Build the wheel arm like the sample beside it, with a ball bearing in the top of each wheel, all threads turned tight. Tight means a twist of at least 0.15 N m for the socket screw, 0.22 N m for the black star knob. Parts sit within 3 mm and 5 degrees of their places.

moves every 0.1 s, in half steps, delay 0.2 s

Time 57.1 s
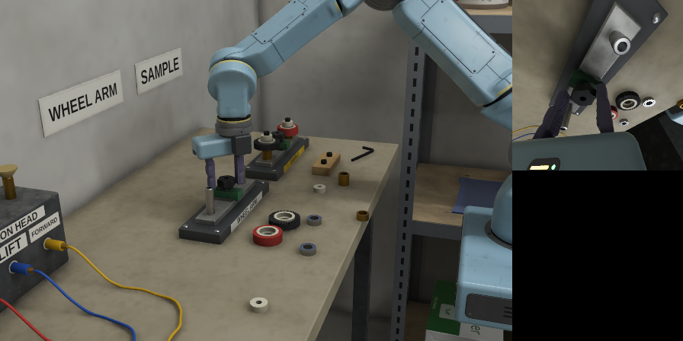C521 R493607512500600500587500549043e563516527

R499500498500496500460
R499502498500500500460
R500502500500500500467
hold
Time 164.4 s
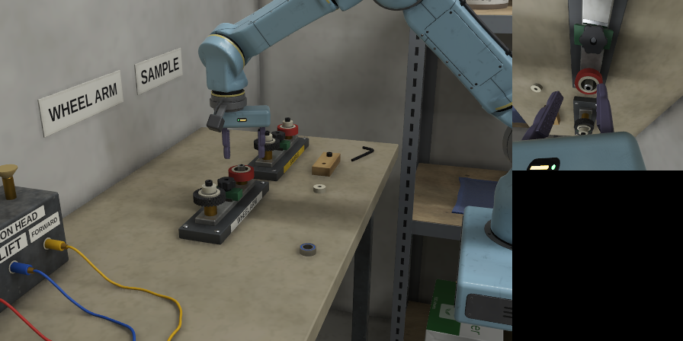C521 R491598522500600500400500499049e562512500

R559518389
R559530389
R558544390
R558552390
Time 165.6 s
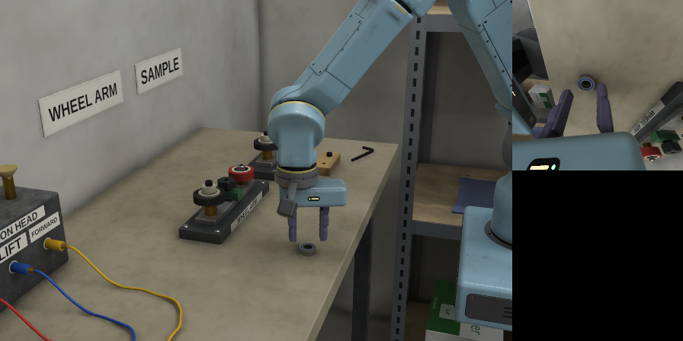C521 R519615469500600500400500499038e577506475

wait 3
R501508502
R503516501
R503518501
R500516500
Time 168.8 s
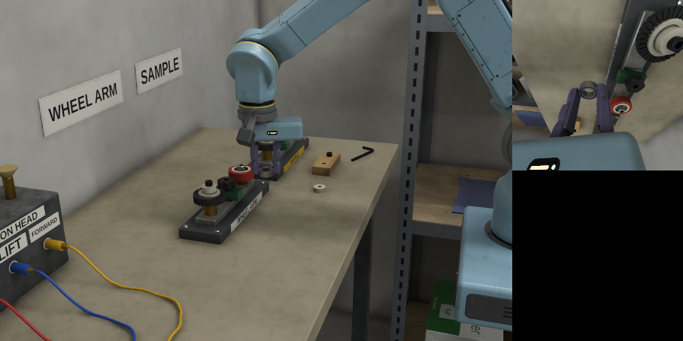C521 R501597508500600500400500499026e570506493

R463506578
R474510554
R484514532
R492510512
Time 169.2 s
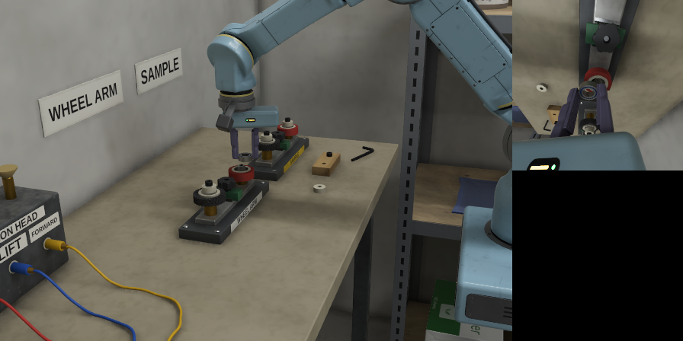C521 R493599526500600500400500499026e563512502

R499504503
hold
hold
hold
hold
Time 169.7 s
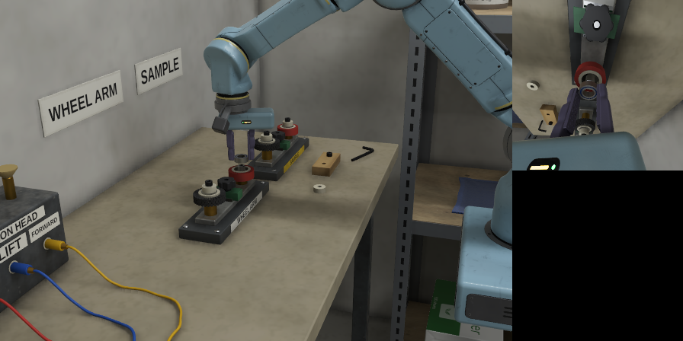C521 R492600527500600500400500499026e562513503

hold
R499504498
R498506496
R499510498
R500512500
R498514501
R500514500
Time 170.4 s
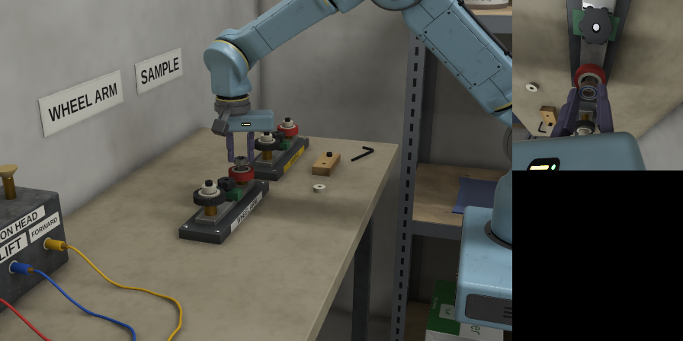C521 R492601527500600500400500499026e561513502

R500512500
hold
hold
R500504500
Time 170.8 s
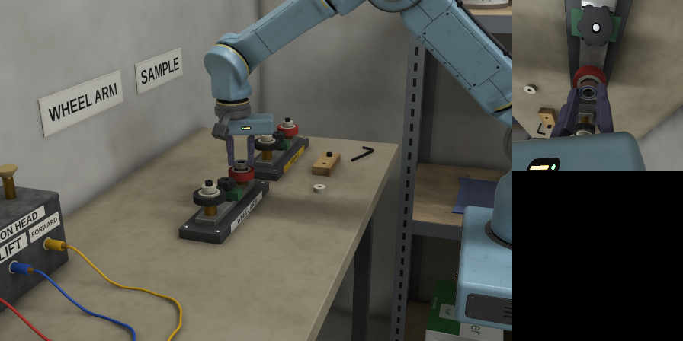C521 R492603527500600500400500499026e560514502

R500500500500500500510
R500498500500500500508
hold
hold
hold
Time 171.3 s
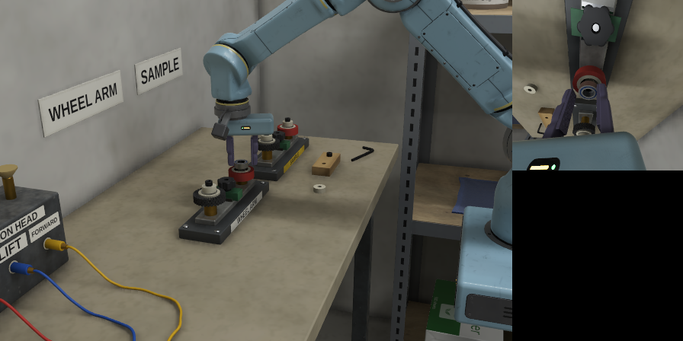C521 R492603527500600500400500499034e560514502

R498498501
R497496499
R497490499
R500488500
R505492502
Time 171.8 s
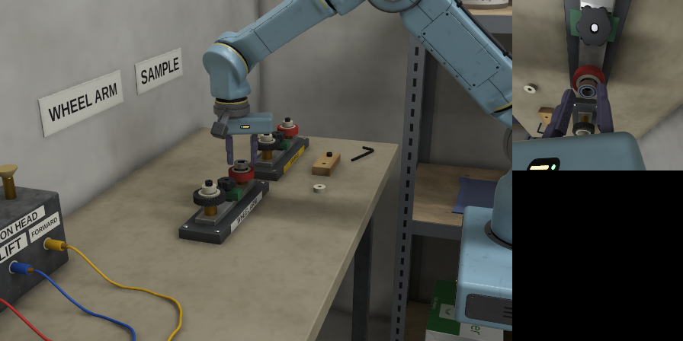C521 R491602527500600500400500499034e560514502

R510498502
hold
hold
hold
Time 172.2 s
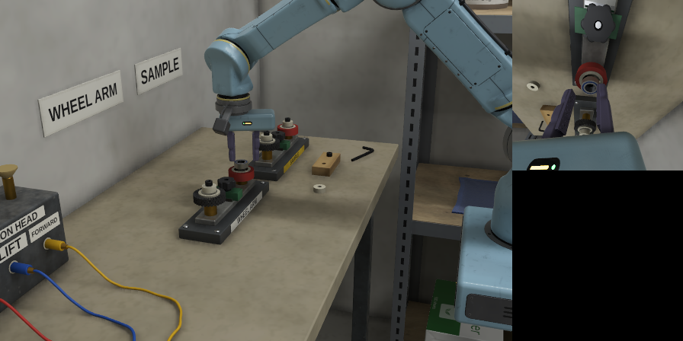C521 R493601527500600500400500499034e562513502

R500500500500500500485
hold
hold
hold
hold
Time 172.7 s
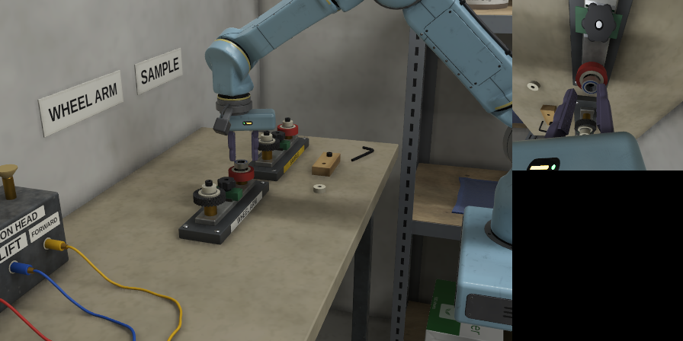C521 R493601527500600500400500499021e562513502

hold
R500502500
R500508500
R500516500
R500522500
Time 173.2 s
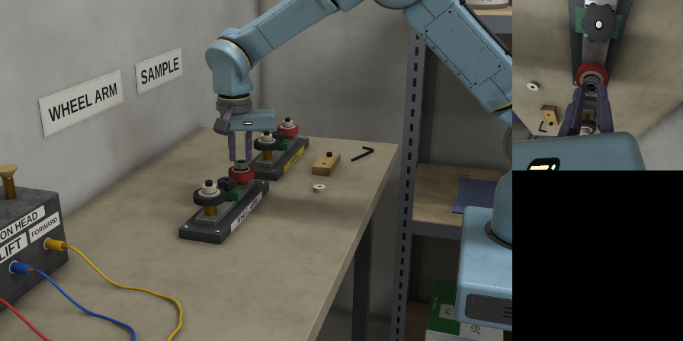C521 R493601527500600500400500499019e561513502

R500530500
R500540500
R499542498
R500538500
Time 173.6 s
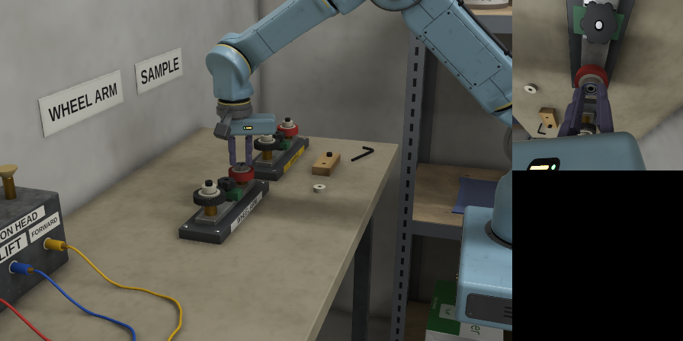C521 R493604527500600500400500499019e560514503

R502540499
R502544499
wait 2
R502540499
R502532499
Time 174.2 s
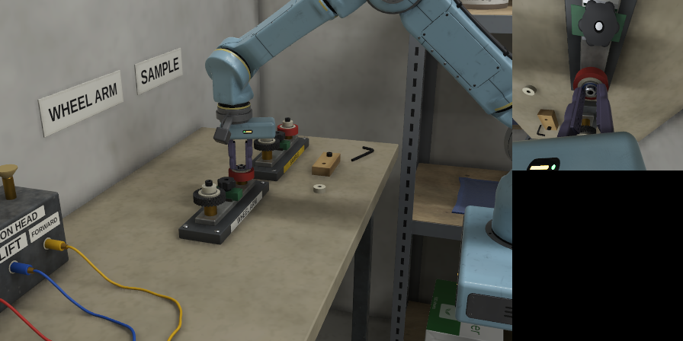C521 R493605527500600501400500499019e560515503

R502514499
R502496499
R502474499
R502454499
R510456502
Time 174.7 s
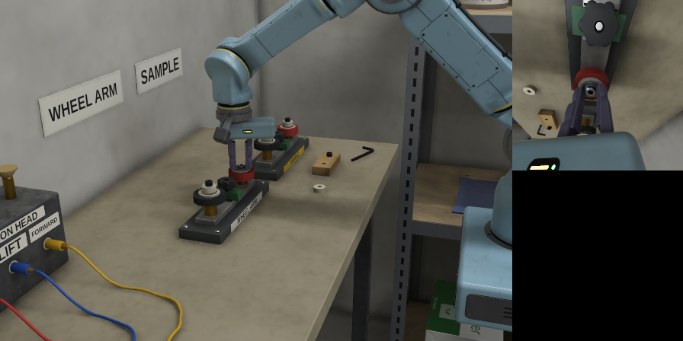C521 R493604527501600500400501499019e561514502

R524472504500500500515
R552494507
R576514512
R597538515
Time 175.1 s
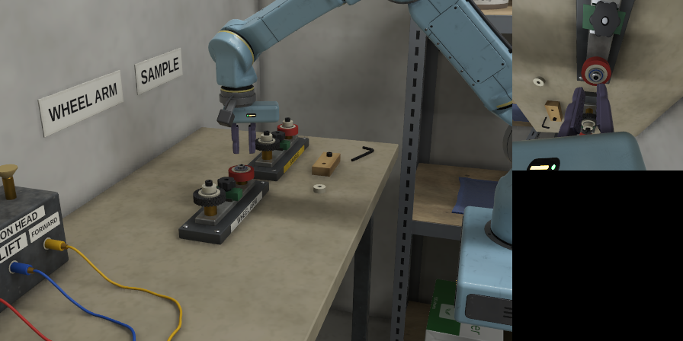C521 R497596528500600500400500499022e567508502

R612558519
R604564516
R587562513
R559546508
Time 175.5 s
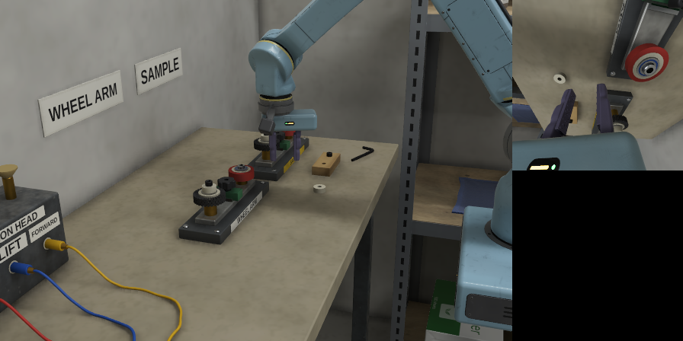C521 R519606531500600500400500499034e576502505

R536528506
R516514501
hold
hold
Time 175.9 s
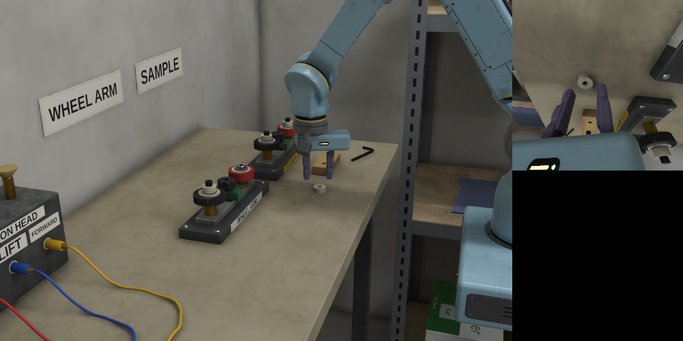C521 R530614533500600500400500499034e577501507

hold
hold
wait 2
R501510502
R501518502
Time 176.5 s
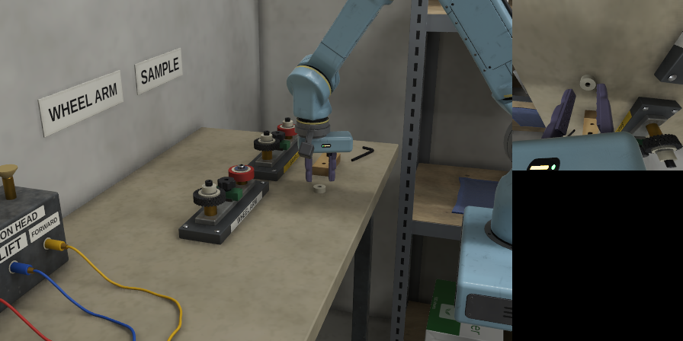C521 R530615533500600500400500499034e577501507

R501520502
R500518500
R500514500
R500510500
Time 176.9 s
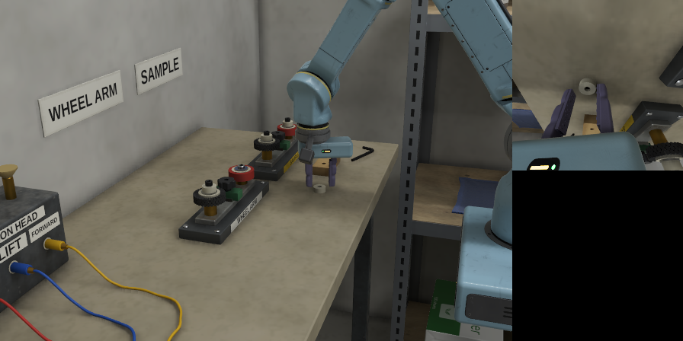C521 R531618533500600500400500499034e575503507

R502504499
R504502498
hold
hold
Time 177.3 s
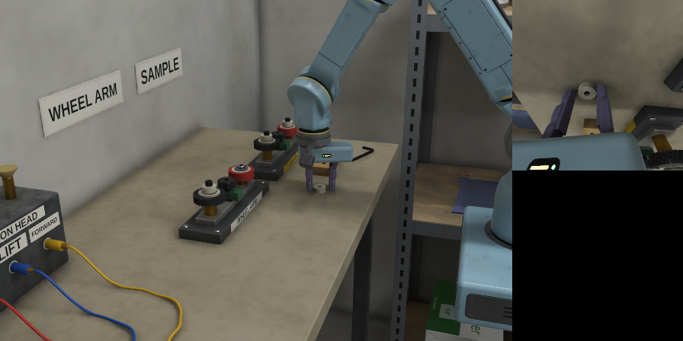C521 R531620533500600500400500499034e574504508

R500500500500500500466
hold
hold
hold
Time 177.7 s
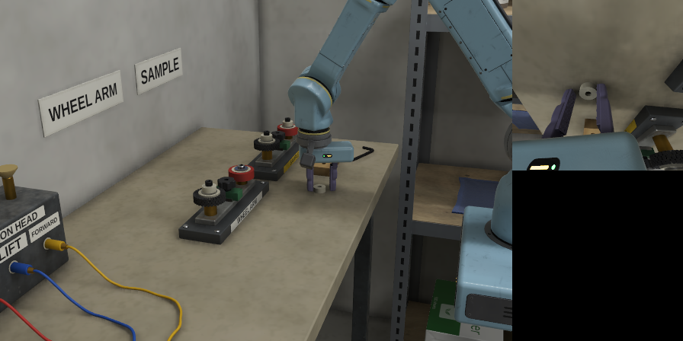C521 R531620533500600500400500499026e574503508

hold
hold
hold
hold
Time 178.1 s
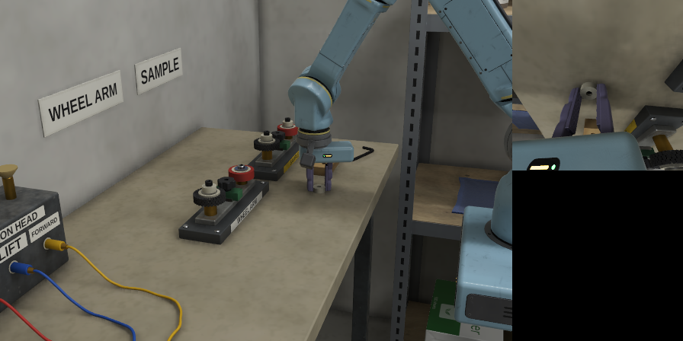C521 R531620533500600500400500499024e574503508

R500494500
R498486501
R491474500
R479464497
R462452493
R443442491
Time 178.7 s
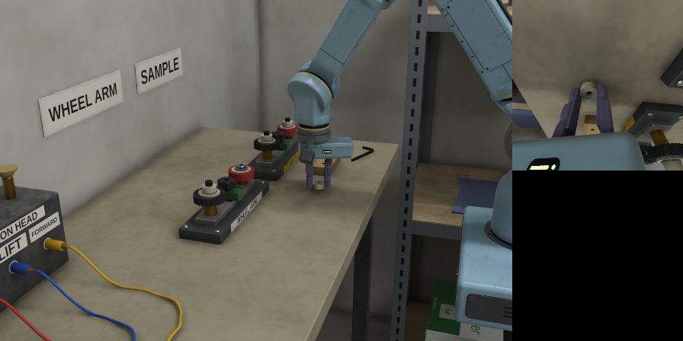C521 R530616533500600500400500499024e576502506

R424440488
R413446487
R406456486
R410468486
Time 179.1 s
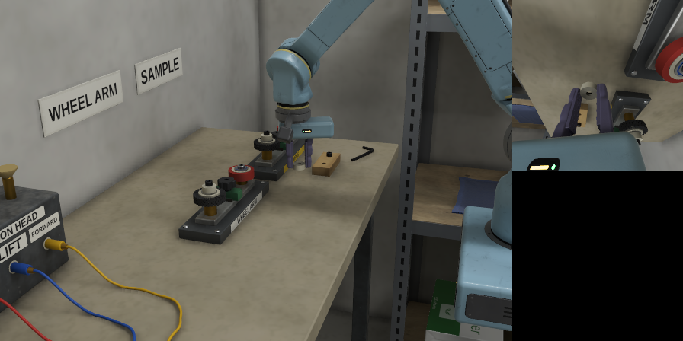C521 R516603531500600500400500499024e574503503

R419484486
R433500489
R453514493
R472518497
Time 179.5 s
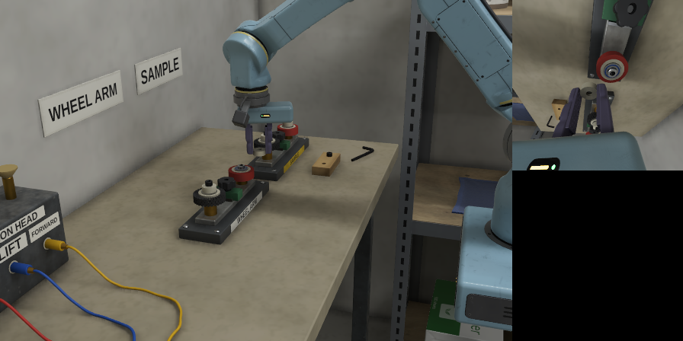C521 R497598528500600500400500499024e564510502

R488512499
hold
hold
R500500500
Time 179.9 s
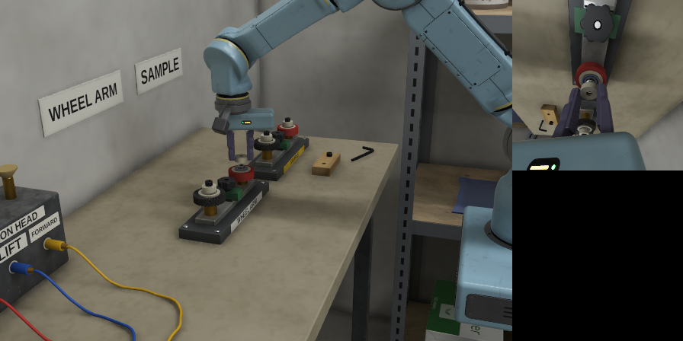C521 R492600527500600500400500499024e561513502

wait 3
R500504500
R500508500
R500512500
R500512500498500501500
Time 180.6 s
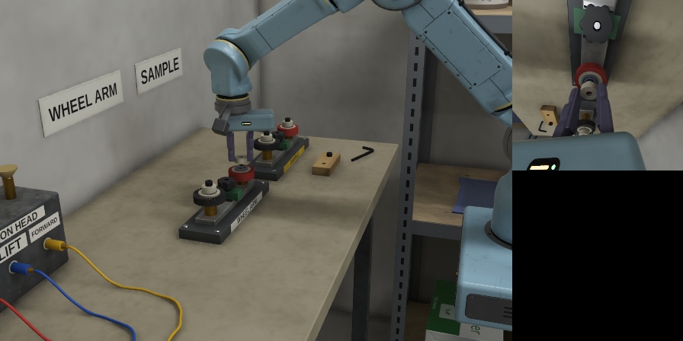C521 R492601527500600500400500499024e561513502

R500512500
R500512500
hold
hold
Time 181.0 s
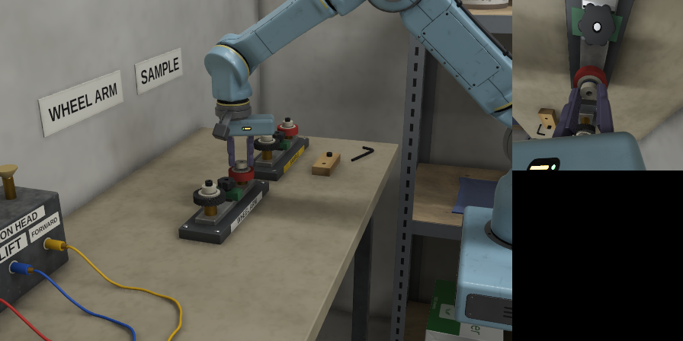C521 R492604527500600500400500499024e560514503

R498502501500500500510
R496500500500500500509
hold
hold
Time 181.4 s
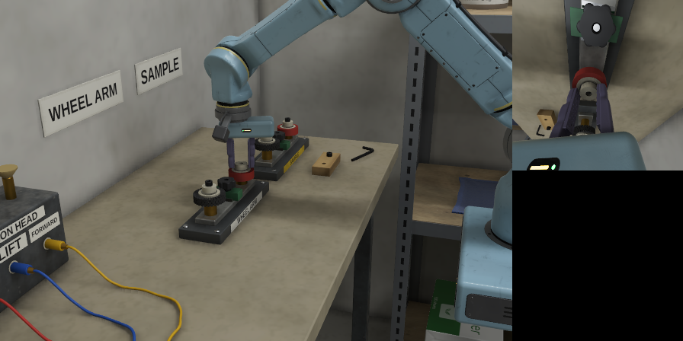C521 R492604527500600500400500499033e560515503

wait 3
R500496500
R500492500
R500484500
R501478502
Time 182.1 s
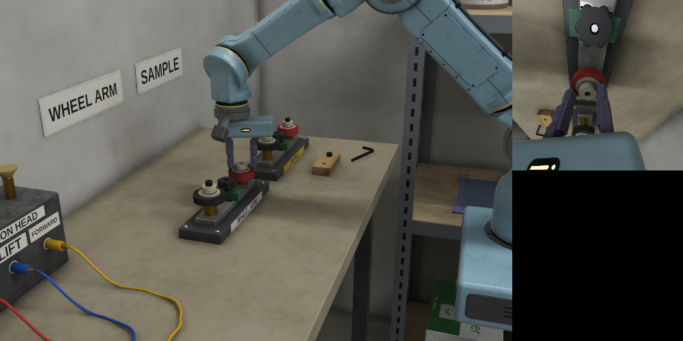C521 R491604527500600500400500499033e560514503

R508474507500490500500
R517476514500478500500
R535482528500460500500
R550492541502440499488
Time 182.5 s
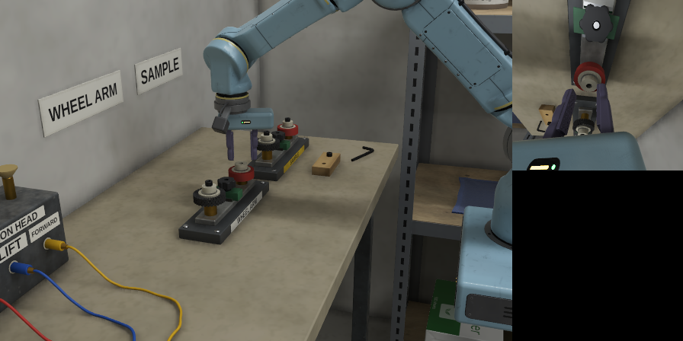C521 R492599528500600500400500496033e562513503

R567502555502420499500
R576512560502408499500
R577518564500406500500
R577520562499408498500
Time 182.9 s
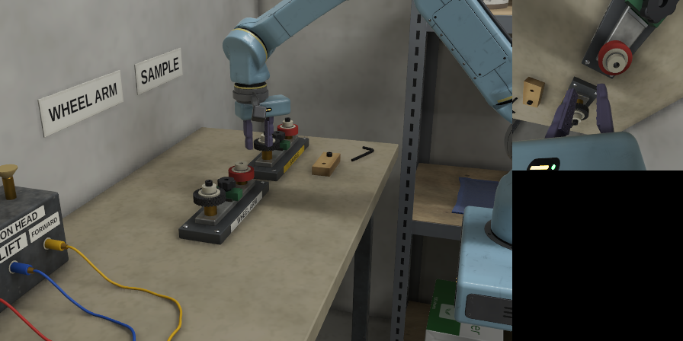C521 R505598538500600500416500446022e572505513

R577524562501406497500
R577524562502406499500
R576526560500408500500
R577526564500408500500
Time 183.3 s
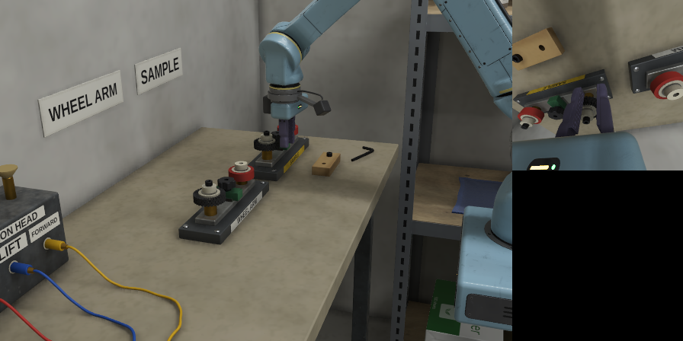C521 R522603551500600500471500404021e581502525

R570524558502412499500
R564522552502420499500
R552516542500436500500
R537512529500456500500
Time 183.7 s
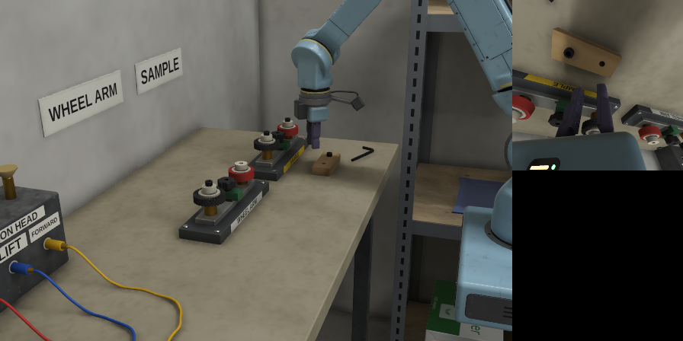C521 R538608564500600500538500408021e590501535

R520506515500476500500
R507502506500490500500
hold
hold
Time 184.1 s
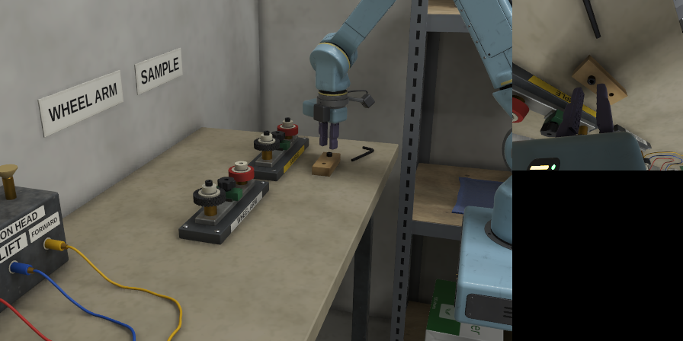C521 R545610570500600500563500422021e593501539

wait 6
R501508502
R501516502
R501518502
R500514500
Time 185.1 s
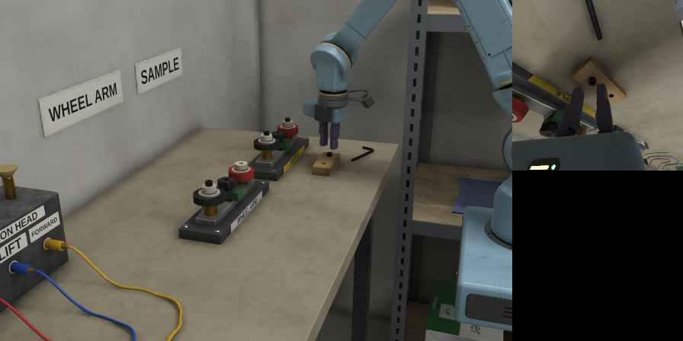C521 R545611570500600500563500423021e593502540

R500510500
R500508500
R499504503
R497500503
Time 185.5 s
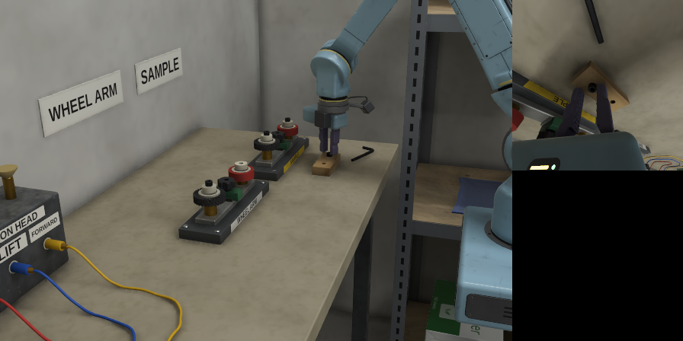C521 R545614570500600500563500423021e592502541

hold
hold
R500500500500500500479
hold
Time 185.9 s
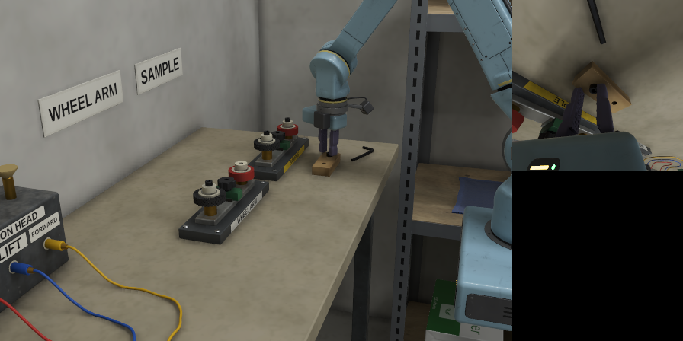C521 R545614571500600500563500423021e591503541

hold
hold
hold
hold
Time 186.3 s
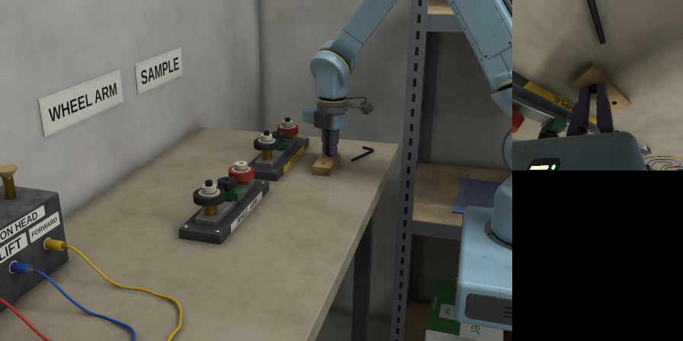C521 R545614571500600500563500423011e591503541

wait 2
R500494500
R500486500
R500470500
R497456499
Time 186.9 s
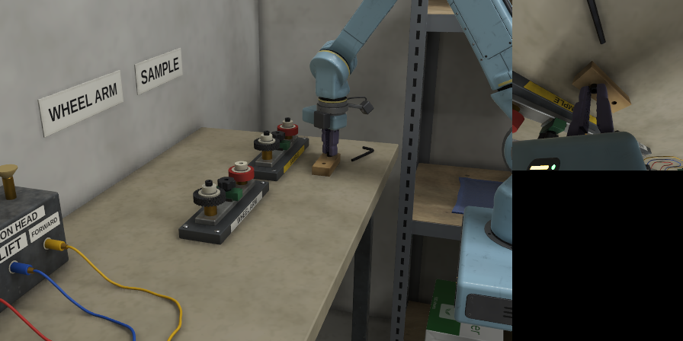C521 R545614571500600500563500423011e592502541

R490442493500492500500
R481436482500480500500
R463436466500464500500
R444442451500448500500
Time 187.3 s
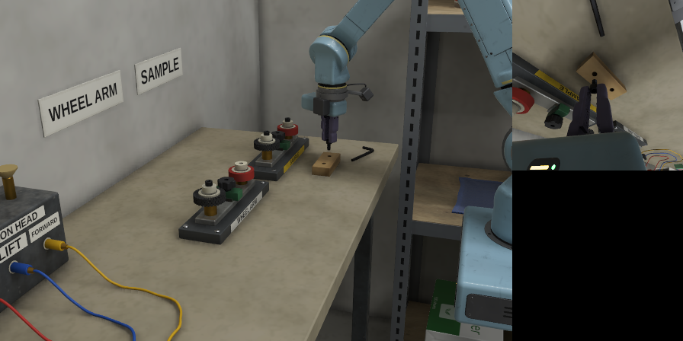C521 R543603570500600500567500426011e597498536

R426456435500430500500
R415468425500418500500
R408484419499414498500
R405494418499412498500
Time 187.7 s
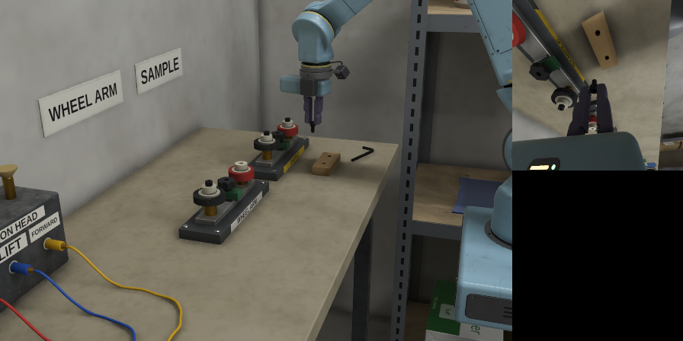C521 R532592560500600500589500455011e596497532

R409500421500414500500
R411502422499416503500
R422510430498426501500
R435520444500440500500
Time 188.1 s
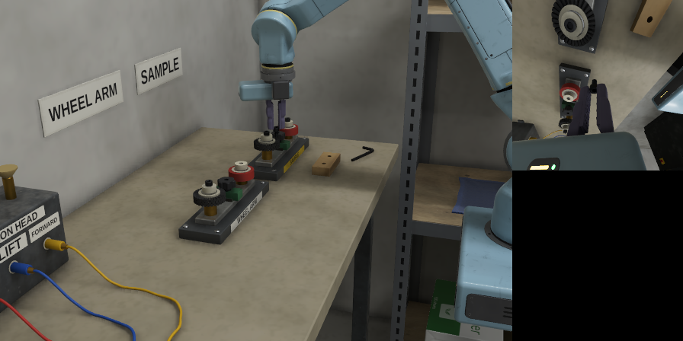C521 R509590540500600500596500527011e581505533

R456524461500458500500
R474522477500474500500
R489512490501488502500
hold
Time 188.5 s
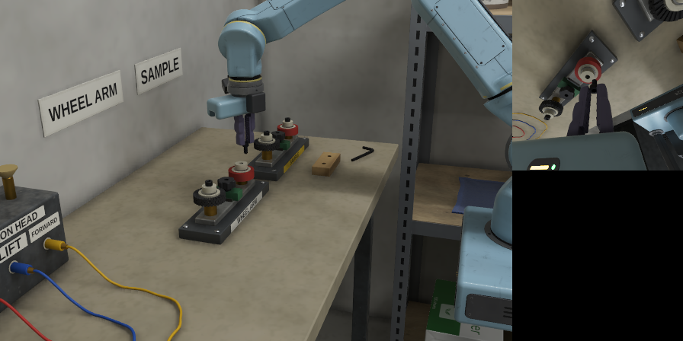C521 R498594530501600500579500562011e572510533

R500500500
hold
hold
hold
hold
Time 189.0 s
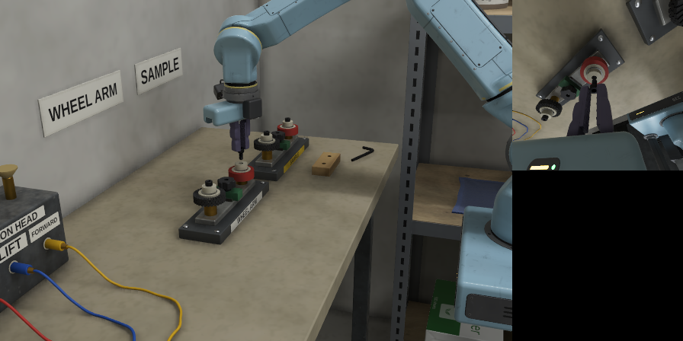C521 R496595528500600500575500566011e571512533

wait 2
R499494503485500487500
R495492504470500474500
R493496508464500470500
R495498504467500471500
R498500501478500481500
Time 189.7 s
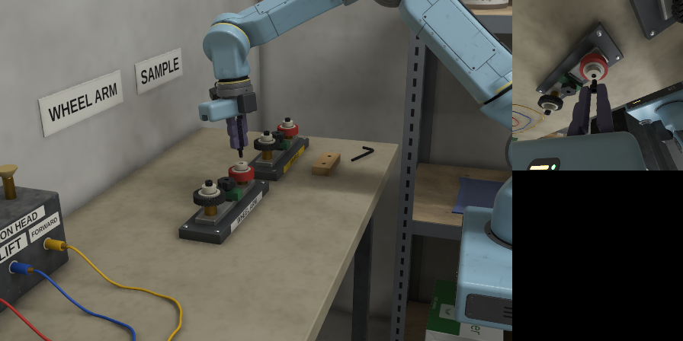C521 R495594529514598483575500566011e565519538

hold
hold
hold
hold
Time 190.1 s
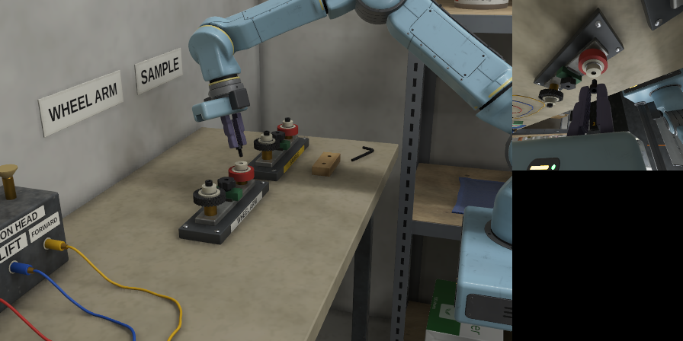C521 R495594529522594474575500566011e562524541

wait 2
R501504502522500519500e527476505
R501508502543500537500e551454505
R503504497548500542500e553446491
R501506493530500526500
